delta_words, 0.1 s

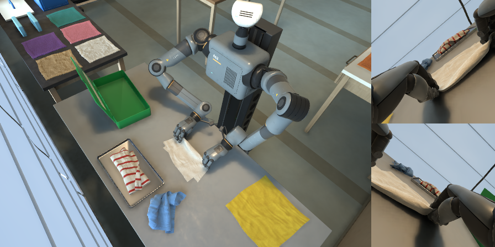R -1 1079 707, -40 85 -35, -64 -53 -56, 0, tips 16 39 124, 24 49 125, 6 49 124, -13 48 121. L 132 1080 565, -30 93 -21, 76 36 54, 0, tips 16 -37 124, 24 -49 124, 6 -47 124, -13 -48 121. Base. Camera 1106, 2 80 60, 100 -3 0

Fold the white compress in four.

R right 2 up 1 away 1t507540479i498478489m500488494r500501500 L right 3 away 1 tipaway 0 open 1t505465483i499518491m500509495r500500500 B500500500
